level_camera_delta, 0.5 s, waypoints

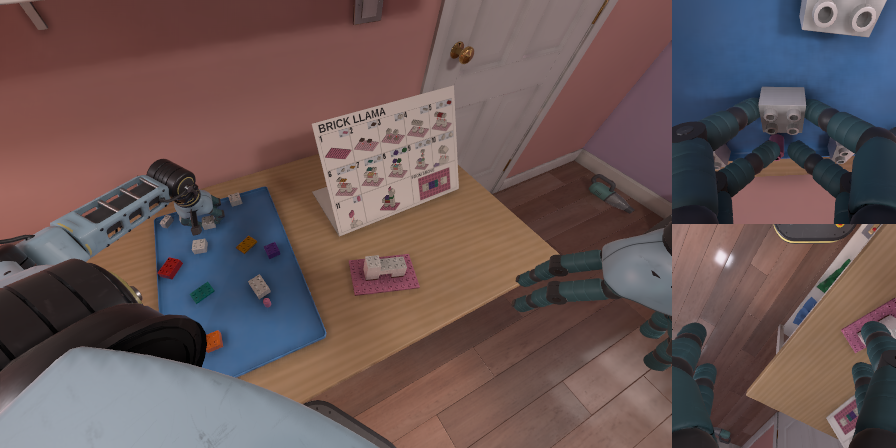R 288 322 119, 0 100 0, -88 0 48, 112, tips 19 -66 131, 19 66 131, -19 66 131, -19 -66 131. L -362 614 508, -10 94 33, -95 0 -30, 26, tips 18 20 131, 19 -22 131, -19 -11 128, -19 11 128. Base. Camera 642, 0 79 62, 100 0 0

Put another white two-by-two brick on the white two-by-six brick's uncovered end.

R500500500500500500500i500500500m500500500 L516468496499506500483t501475488i500540477m500526485r500474485 B500500500
